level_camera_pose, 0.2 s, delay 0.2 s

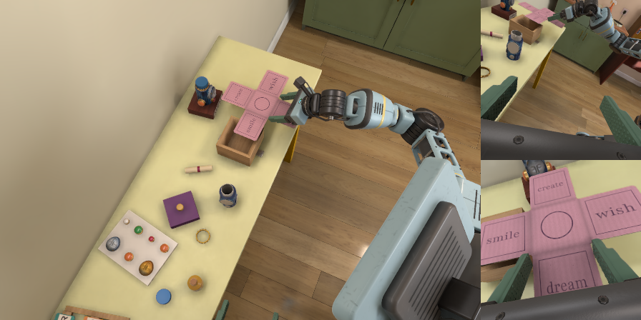R 92 1066 647, -68 65 34, 45 -1 90, 80. L -7 948 27, 29 36 89, 95 -19 -24, 110. Camera 1179, -3 92 40, 100 3 0
R523766412432565534545499590080 L498737257529536589595481476110

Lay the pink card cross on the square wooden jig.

R519765396431565532542500591074
